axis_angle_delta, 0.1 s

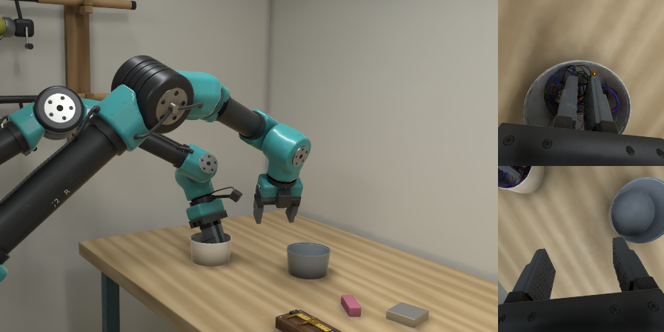R 759 -240 166, 22 36 -91, 86 -52 0, 70. L 754 -46 56, 6 -42 -91, -99 -14 0, 12. Camera -269 -1138 521, 71 68 -17, 69 -72 3

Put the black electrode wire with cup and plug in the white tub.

right position: 0.0 0.0 0.0
left position: 0.0 0.2 2.5; rotation: -0.04 -0.13 0.99 0.3; gripper: 5.2
